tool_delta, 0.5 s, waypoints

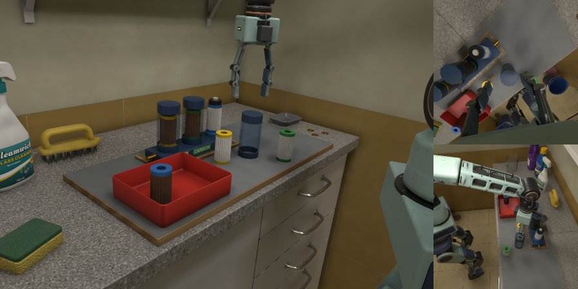R 103 197 921, 0 100 0, 92 -1 40, 76. Base. Camera 1268, 3 36 93, 100 -7 0

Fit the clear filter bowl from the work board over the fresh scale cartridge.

R489507529500500478500
